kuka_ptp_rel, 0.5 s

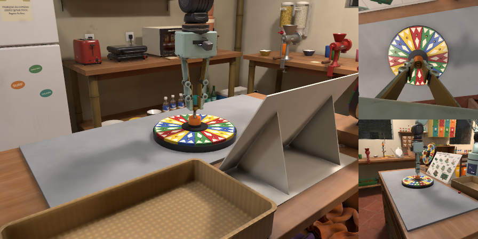R joints 3 45 107 0 28 -166, 782 -34 134, 0 0 -100, 27 96 0, 27. Torso joints 249. Base. Camera 6 592 431, 76 -55 -34, -59 -81 -1

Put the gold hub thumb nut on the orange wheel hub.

PTP_REL {A1 -0.01, A2 0.33, A3 0.06, A4 -0.01, A5 -0.39, A6 0.03}
GRIP(14.7)
